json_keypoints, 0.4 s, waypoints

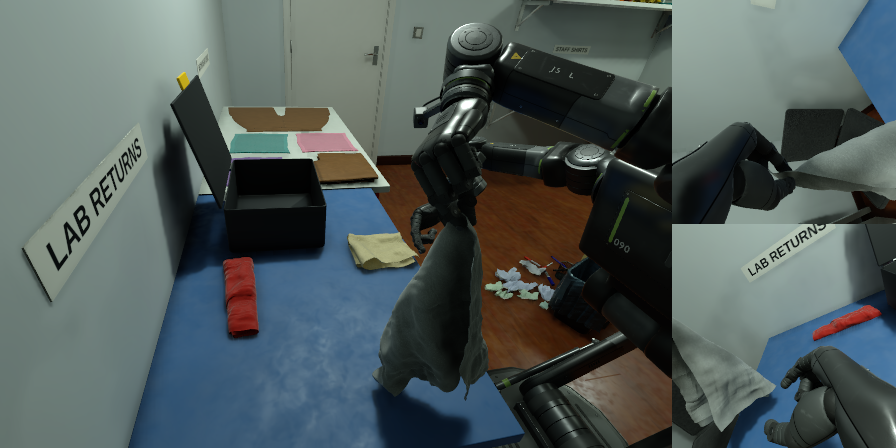R 490 -98 177, 17 90 -39, 98 -19 0, 26, tips 15 19 125, 15 75 125, 6 44 74, -10 41 66, -22 39 59. L 584 92 370, -25 64 -73, -93 -37 0, 0, tips 14 -42 124, 17 -54 125, 6 -45 63, -10 -43 56, -22 -41 51. Base. Camera 812 411 577, -19 -82 -53, -98 19 5
{"right": {"points": [468.7, -206.1, 224.2, 467.1, -93.5, 176.9, 512.2, -102.1, 177.0], "thumb": [15.1, 18.6, 124.6], "index": [15.3, 75.1, 125.4], "middle": [6.3, 43.8, 73.8], "ring": [-9.9, 40.7, 66.2], "little": [-21.5, 39.3, 59.2]}, "left": {"points": [614.1, 15.7, 457.5, 574.4, 88.8, 370.4, 593.0, 96.1, 370.4], "thumb": [14.2, -41.6, 123.7], "index": [16.6, -54.4, 125.1], "middle": [6.1, -44.9, 62.8], "ring": [-9.8, -42.6, 55.7], "little": [-21.7, -41.4, 51.2]}, "base": [0.0, 0.0, 0.000]}

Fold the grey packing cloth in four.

{"right": {"points": [448.3, -187.2, 214.2, 458.6, -74.5, 167.9, 503.4, -88.3, 168.0], "thumb": [15.0, 18.0, 124.6], "index": [15.3, 76.2, 125.4], "middle": [6.3, 43.8, 73.3], "ring": [-9.9, 40.8, 65.9], "little": [-21.3, 39.3, 59.3]}, "left": {"points": [619.5, 8.1, 450.4, 579.0, 78.6, 361.5, 597.5, 86.3, 361.5], "thumb": [17.2, -56.7, 118.0], "index": [19.5, -38.7, 118.8], "ring": [-10.0, -42.5, 55.6], "little": [-21.4, -41.4, 51.3]}, "base": [0.0, -0.2, 0.000]}
